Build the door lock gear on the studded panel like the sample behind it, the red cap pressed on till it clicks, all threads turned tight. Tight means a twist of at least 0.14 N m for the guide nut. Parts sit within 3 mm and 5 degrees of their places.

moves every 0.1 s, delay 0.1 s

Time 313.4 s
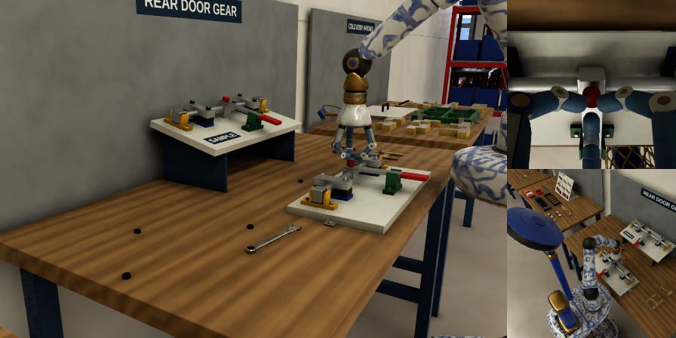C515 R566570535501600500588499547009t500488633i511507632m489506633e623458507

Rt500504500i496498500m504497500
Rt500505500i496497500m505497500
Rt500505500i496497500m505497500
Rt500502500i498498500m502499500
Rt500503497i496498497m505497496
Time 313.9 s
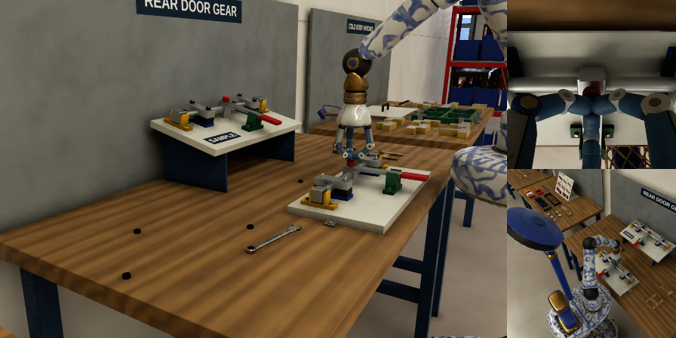C515 R566570535501600500588499547000t500493633i507504633m494504634e623458507

Rt500504497i496497497m505497496
hold
R500501500
hold
R500502500
R500502500
R500503500
R500505500
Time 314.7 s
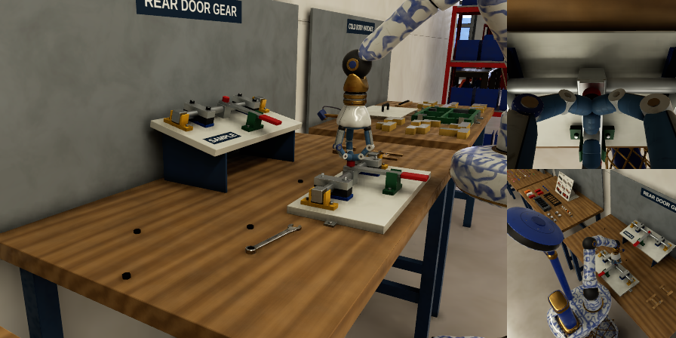C515 R566571535501600500588499547000t500493633i507504633m494504634e622459507

R501507501e497504496
R501510501t500509494i489493491m512493491
R500513500t500515489i481489483m519489482
R500515501t500518485i477487477m524486476
R499516501t500517487i478487479m523486478
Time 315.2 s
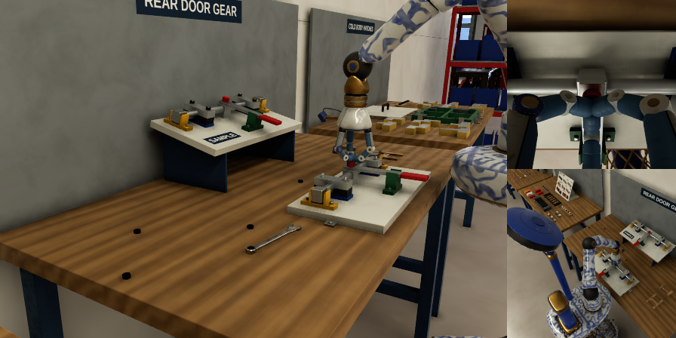C515 R566572535501600499588500547000t500495631i506504631m494504631e621459506

R499517501
hold
hold
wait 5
R499506501t500515489i480488482m521487481
R500495503t500506495i489493491m512493490
